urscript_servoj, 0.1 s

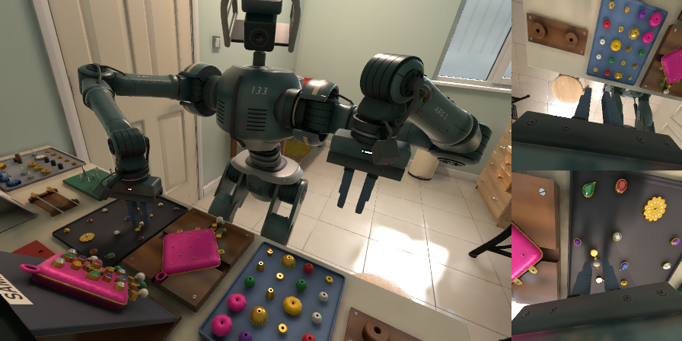R joints 98 25 -108 99 -86 74 -133, 444 -74 26, 0 0 -100, 42 -91 0, 20. L joints 96 83 -69 117 104 -113 41, 333 385 210, -1 -1 -100, 7 -100 1, 20. Torso joints 328. Base. Camera 740 411 451, -78 -43 -46, -51 86 7
servoj([1.7022, 0.4364, -1.8879, 1.7284, -1.4925, 1.2974, -2.3130]) # right
rq_move(209) # right
servoj([1.6687, 1.4549, -1.2003, 2.0441, 1.8208, -1.9760, 0.7117]) # left
rq_move(209) # left
set_torso([0.328])
set_base([0.000, 0.000, 0.0000])

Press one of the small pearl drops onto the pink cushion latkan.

servoj([1.6895, 0.4340, -1.8946, 1.7251, -1.5054, 1.2866, -2.3133]) # right
